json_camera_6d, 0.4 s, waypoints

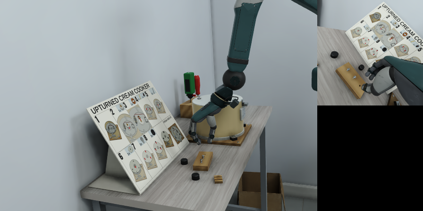R 160 121 1170, 10 96 25, -99 7 15, 21, tips 15 29 125, 24 65 125, 6 65 125. Base. Camera 499, -10 -96 -25
{"arm": {"position": [0.160, 0.121, 1.170], "rotation": [-0.130, 0.263, -0.956, -0.986, 0.065, 0.152], "gripper": 0.021, "thumb": [0.015, 0.029, 0.125], "index": [0.024, 0.065, 0.125], "middle": [0.006, 0.065, 0.125]}, "base": [0.000, 0.000, 0.000]}

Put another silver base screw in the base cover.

{"arm": {"position": [0.161, 0.150, 1.146], "rotation": [-0.079, 0.260, -0.962, -0.992, 0.074, 0.101], "gripper": 0.021, "thumb": [0.015, 0.029, 0.125], "index": [0.024, 0.065, 0.125], "middle": [0.006, 0.065, 0.125]}, "base": [0.000, 0.000, 0.000]}
